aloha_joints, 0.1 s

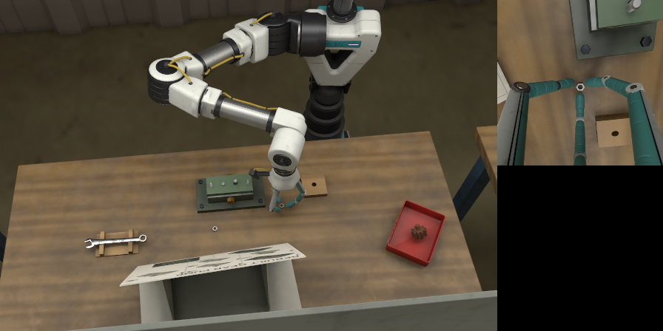R joints 116 50 -102 126 100 -85 -76, 515 -165 14, 0 0 -100, -87 49 0, 22, tips 0 -18 199, 15 8 200, -15 9 200. Torso joints 246. Base. Camera 1268 -207 1423, -53 -4 -85, -4 100 -2
[2.021, 0.870, -1.773, 2.198, 1.753, -1.491, -1.324, 0.13, 0.000, -0.018, 0.199, 0.015, 0.008, 0.200, -0.015, 0.009, 0.200, 0.246, 0.000, 0.000, 0.000]

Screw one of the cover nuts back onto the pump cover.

[2.017, 0.870, -1.775, 2.199, 1.748, -1.487, -1.320, 0.13, 0.000, -0.017, 0.200, 0.015, 0.008, 0.200, -0.015, 0.009, 0.200, 0.246, 0.000, 0.000, 0.000]
